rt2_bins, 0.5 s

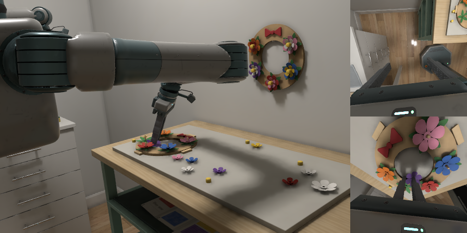R 538 65 37, -18 34 -92, -84 -54 -4, 20. L 353 475 274, 0 0 -100, 0 -100 0, 128. Base. Camera -174 -881 401, 64 73 -23, 74 -67 -9

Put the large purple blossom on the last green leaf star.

0 128 128 128 128 128 128 227 128 128 128 128 128 128 0 128 128 128
